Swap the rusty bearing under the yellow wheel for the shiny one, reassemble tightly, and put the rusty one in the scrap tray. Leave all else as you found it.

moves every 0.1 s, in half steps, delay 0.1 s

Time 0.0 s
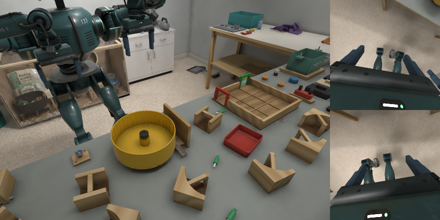C536 R402580409500600500425500434110e333537385 L473564444500600500425500434110e489521516

hold
B504499500
B513497500
B526494500
B539491500
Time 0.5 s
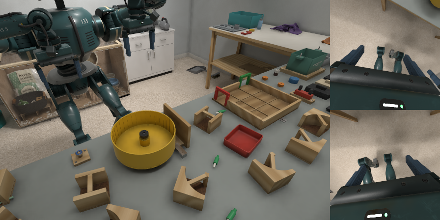C536 R405580405500600500425500434110e335537381 L475563439500600500425500434110e492521512

B549488500
B557486500
B561485500
B563485500
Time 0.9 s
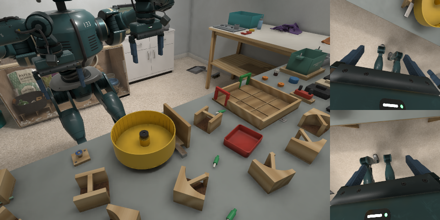C536 R414580386500600500425500434110e343537366 L485564421500600500425500434110e499521497

B562485500
B557486500
B550487500
B541490500
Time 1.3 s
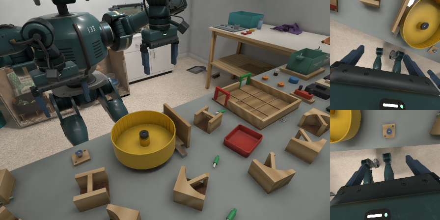C536 R427580361500600500425500434110e358537337 L498564396500600500425500434110e514521468

B529493500
B516496500
hold
hold
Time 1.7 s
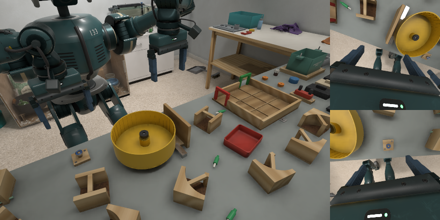C536 R431580353500600500425500434110e362537330 L502564388500600500425500434110e518521461

hold
hold
hold
hold
R527502501500510500460 L521502498500492500460
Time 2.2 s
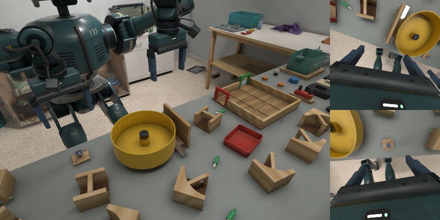C536 R431580353500600500425500434110e361537330 L502564388500600500425500434110e518521461

R555504503500522500460 L547506494500482500460
R581506505500530500460 L571510492500474500460
R589508504500534500460 L579510492500470500460
R594508506500536500460 L583508490500468500460
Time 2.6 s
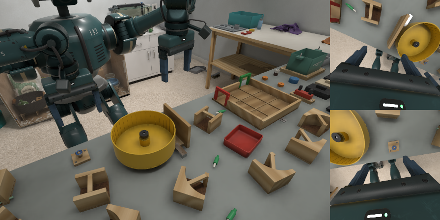C536 R444581354500600500415500447088e376535331 L513565387500600500435500424087e519523461

R595508504499536499460 L585508489500468500466
R595506504499536499468 L585508489500468500500
R596508506499538499500e586492534 L583508490501468499500
R596510506499538499500e586494540 L569508494501474499500
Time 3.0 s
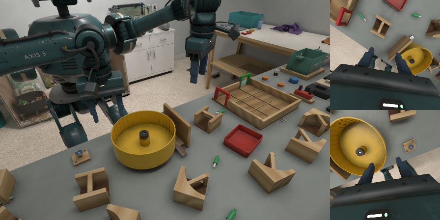C536 R463582355500600501404500472052e395534337 L530566385500600500455500411051e519526457

R591514503499536499500e579502542 L551506493499480499500
R571526504499530499500 L527502495499488499500
R545532502499524499500 L510502498
R523524499499514499500
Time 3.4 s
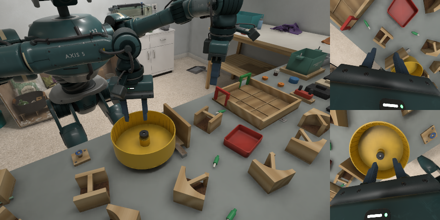C536 R480587356499600500400499496042e408536344 L540568384500600500466500406048e518527454

hold
hold
hold
hold
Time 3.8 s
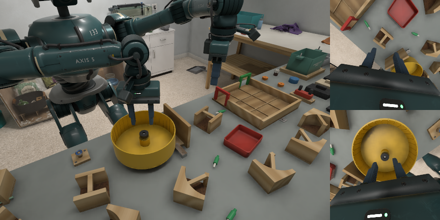C536 R482589356500600500400500500042e409537344 L540568384500600500466500406048e518527454

R500530500501514499497
R501558499501528499500
R501568499500530500500
R500554500500524500500
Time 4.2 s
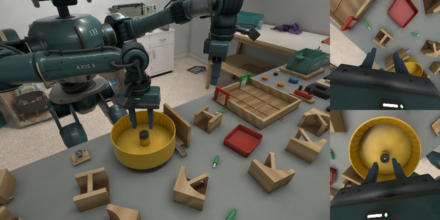C536 R482597356500600500401500513039e409542343 L540568383500600500466500406048e518527454

R499532501500514500500
hold
hold
R500498500500500500479
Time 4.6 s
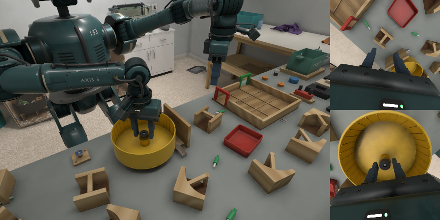C536 R482602356500600500402500521039e409544343 L540568383500600500466500406048e518527454

hold
hold
R500500500
hold
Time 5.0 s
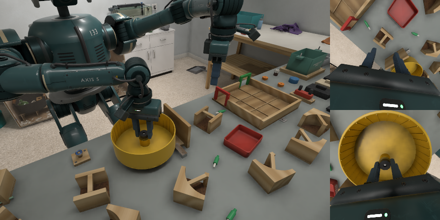C536 R482602356500600500402500521029e409544343 L540568384500600500466500406048e518527454

hold
R500500500500454500500e500496500
R500500500500408500500
R500500500500388500500
R500500500499386501500e503508500
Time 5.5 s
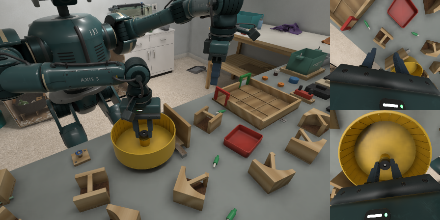C536 R482602356500600500402500480029e409544343 L540568383500600500466500406048e518527454

R500500500499388501500
R501500501500388503500e503500503
R501500501500386503500
R501500501499386501500
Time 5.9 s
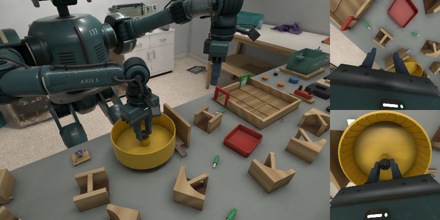C536 R482602356500600500448500415029e409545343 L540568383500600500466500406048e518527454

R501500501499388501500
R501500501499388501500e501500501
R501500501499388501500
R501500501499386501500
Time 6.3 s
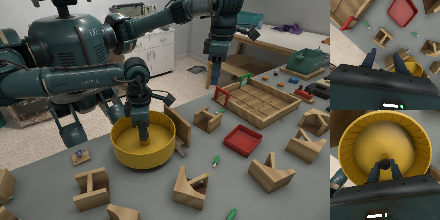C536 R482602356500600501516501401029e409546342 L540568383500600500466500406048e518527454

R501500501499386501500
R501500501499388501500e501502501
R501500501499388501500
R501500501499386501500e501500501
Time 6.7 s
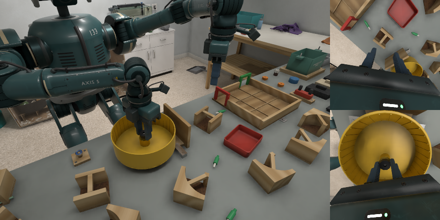C536 R482602356500600500589500453029e409547342 L540568383500600500466500406048e518527454

R501500501500388500500
R501500501500386500500e500500500
R501500501499386501500
R501500501499386501500
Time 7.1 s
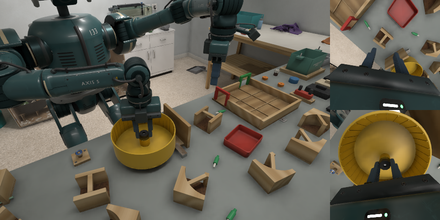C536 R482602356500600500595500532029e409548342 L540568384500600500466500406048e518527454

R501500501499386501500e501500501
R501500501499388501500
R501500501499388501500
R501500501499394501500
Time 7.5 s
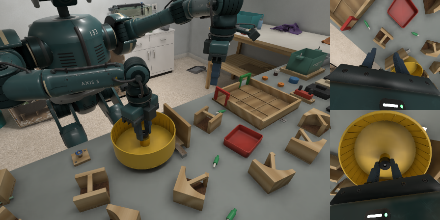C536 R482602356500600500541500591029e409549342 L540568383500600500466500406048e518527454

R501500501499430501500e501498501
hold
hold
hold
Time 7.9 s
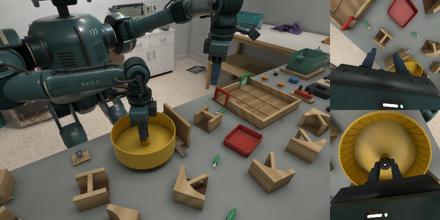C536 R482602356500600500501500600029e409549342 L539567383500600500466500406048e518527454

R501500501499546501510
R501500501500594500507
R500500500499616499500e500496500
R499500499499616499500
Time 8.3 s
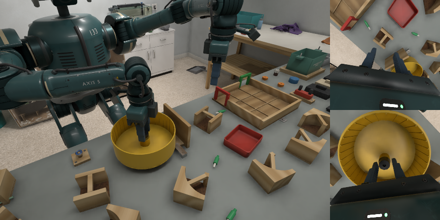C536 R482602356500600501542499591036e409549342 L540568384500600500466500406048e518527454

R499500499500616500500e501492501
R500502500500614500500
R500500500500614500500
R500498500499614499500e501492501
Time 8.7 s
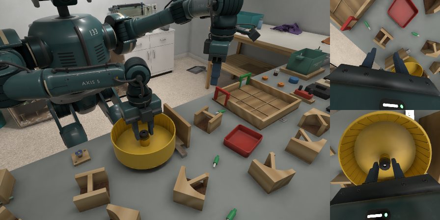C536 R482602356500600500596500529036e409548343 L540568384500600500466500406048e518527454

R500500500500616497500
R500500500500616497500
R500500500501616499500e500498500
R500500500500614500500
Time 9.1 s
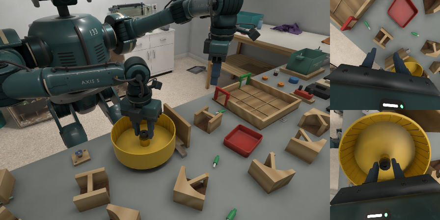C536 R482602356500600500585500448036e409547342 L540568383500600500466500406048e518527454

R500500500500614500500e503492503
R500500500501616499500
R500500500501614499500
R500500500501616499500e500494500
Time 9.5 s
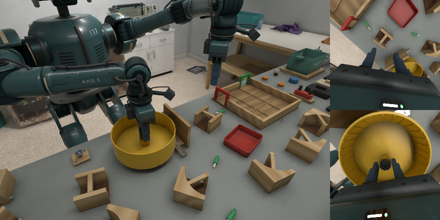C536 R482602356500600500519500402036e409546343 L540568384500600500466500406048e518527454

R500500500500616500500
R500498500499614499500
R500500500499616499500e499490501
R500500500501614499500
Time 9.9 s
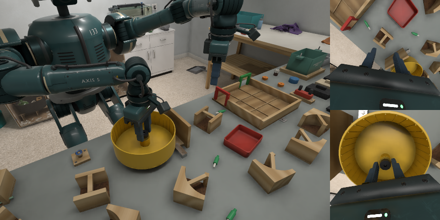C536 R482602356500600500448500414036e409545343 L540568384500600500466500406048e518527454

R500500500501614499500
R499500499501602499486
R499500499500524500500e500496500
R500500500500438500500
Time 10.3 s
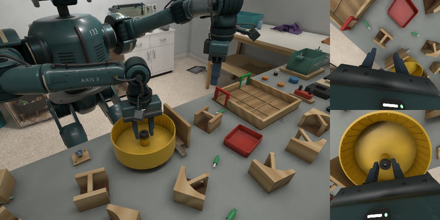C536 R482602356500600500402500480029e409544343 L540568384500600500466500406048e518527454

R501500501499394501500
R501500501499386501500e500506500
R501500501500384503492
R501500501500384503500
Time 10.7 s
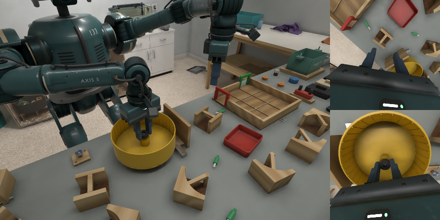C536 R482602356500600500441500420028e409545343 L539568383500600500466500406048e518527454

R501500501499384501500e501500501
R501500501500384500500
R501500501499384501500
R501500501499386501500e501500501
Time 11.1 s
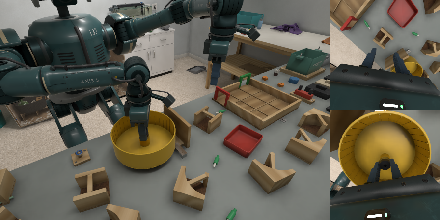C536 R482602356500600500521500402028e409546342 L540568384500600500466500406048e518527454

R501500501499386501500
R501500501499386501500
R501500501500384500500 L500500500
R501500501500384500500e499504499
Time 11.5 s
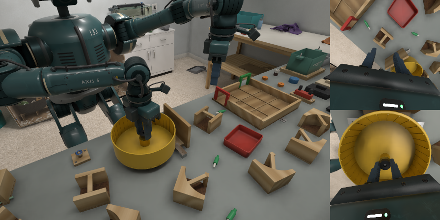C536 R482602356500600500586500449028e409547342 L540568383500600500466500406048e518527454

R501500501500384500500
R501500501500384503500
R501500501500384503500e503498503
R501500501500384500500
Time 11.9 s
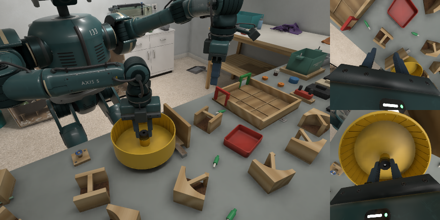C536 R482602356500600500595500530028e409548343 L539567383500600500466500406048e518527454

R501500501500384500500
R501500501501384501500
R501500501501386501500e500502500
R501500501499392501500
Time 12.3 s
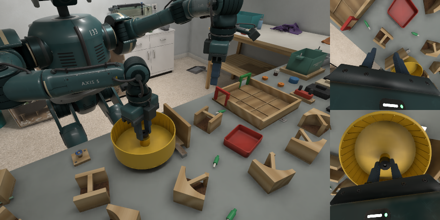C536 R482602356500600500551500586028e409549342 L539567383500600500466500406048e518527454

R501500501499430501500
hold
R501500501500496500500
hold
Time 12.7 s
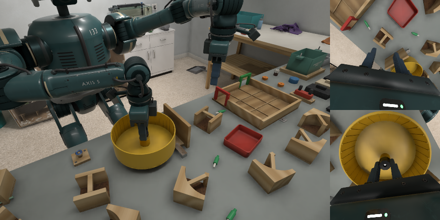C536 R482602356500600500501500600028e409549342 L540568383500600500466500406048e518527454

R501500501500508500510
R501500501500546500508
R500500500499590499500e500496500
R500500500499612499500
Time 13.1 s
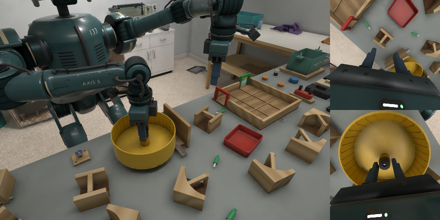C536 R482602356500600500514500599036e409549343 L540568384500600500466500406048e518527454

R500500500500616497500e500490500
R500502500501616499500
R499500499500614500500
R499498499500616500500
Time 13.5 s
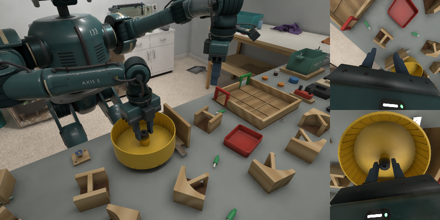C536 R482602356500600500587500549036e409548342 L540568384500600500466500406048e518527454

R500500500500616500500e501496501
R500500500501616499500
R500500500499616499500e501492501
R500500500499616499500
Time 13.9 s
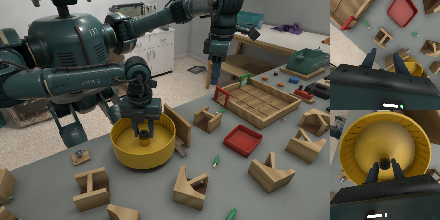C536 R482602356500600500597500478036e409547343 L540567383500600500466500406048e518527454

R500500500499616499500
R500500500501616499500e500496500
R500500500501616499500
R500500500501616499500e501488501
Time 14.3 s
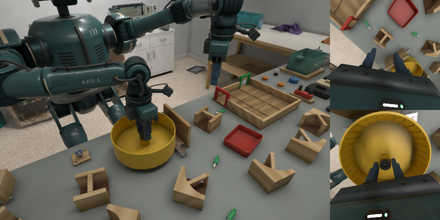C536 R482602356500600500539500408036e409546343 L540567383500600500466500406048e518527454

R500500500500614500500
R501500499499614499500
R500500500500616497500
R500500500501616499500e497492500
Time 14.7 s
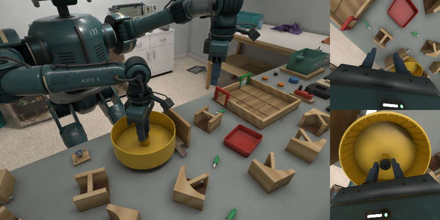C536 R482602356500600500468500405036e409545343 L540568384500600500466500406048e518527454

R500500500501616499500
R500500500500616500500
R500500500500600500486
R500500500500522500500
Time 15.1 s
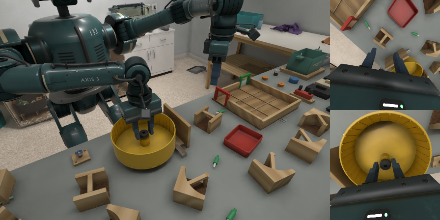C536 R482602356500600500408500461036e409544343 L540568384500600500466500406048e518527454

R500500500500438500500e499502499
R501500501500394500500
R500500503500384500500e503502500
R500500503501384501492
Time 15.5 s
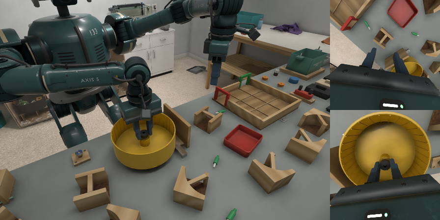C536 R482602356500600500419500442028e409545343 L539567383500600500466500406048e518527454

R500500503500384503500
R499500501499386501500e499506499
R499500501500384500500
R500500500500384503500e501502501
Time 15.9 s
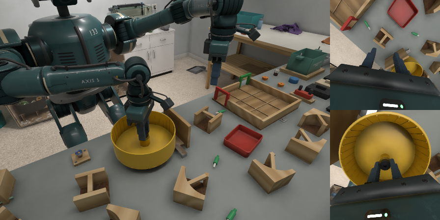C536 R482602356500600500489500401028e409546343 L540568383500600500466500406048e518527454

R500500500499384501500
R500500500499384501500
R500500500500386503500e501502501
R500500500499386501500
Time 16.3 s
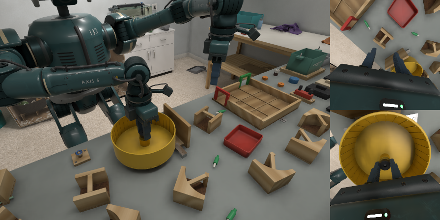C536 R482602356500600500574500433028e409547343 L540568383500600500466500406048e518527454

R500500500500386500500
R500500500501384501500e500500500
R500500500500384503500
R500500500499386501500
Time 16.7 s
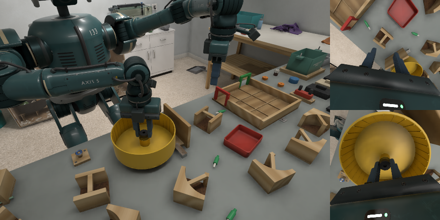C536 R482602356500600500600500510028e409547342 L540568384500600500466500406048e518527454

R501500499499384501500
R503500500499384501500e501502501
R503500500499384501500
R503500500499384501500
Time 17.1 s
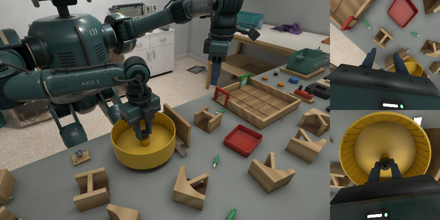C536 R482602356500600500560500580028e409549342 L539567383500600500466500406048e518527454

R501500501500390500500e500498500
R501500501500430500500
R501500501500472500500
hold
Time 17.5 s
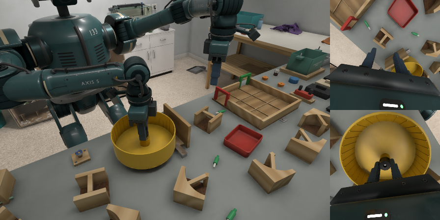C536 R482602356500600500504500600028e409548342 L540568384500600500466500406048e518527454

hold
R501500501499548499510
R501500501499594499508
R501500501501616499500e500498500
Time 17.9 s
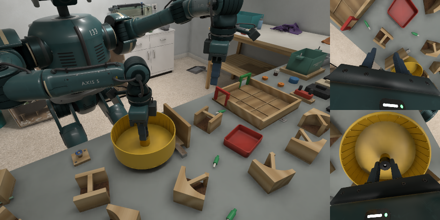C536 R482602356500600500522500597035e409549342 L540567384500600500466500406048e518527454

R500500500501616499500
R501500499500614500500
R500500500500616500500e501496501
R500500500499616499500
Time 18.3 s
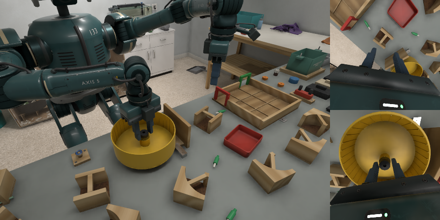C536 R482602356500600500587500549036e409548343 L540568383500600500466500406048e518527454

R500500500499616499500e497492500
R500500500501614499500
R500498500501616499500
R500500500500616500500e499492501
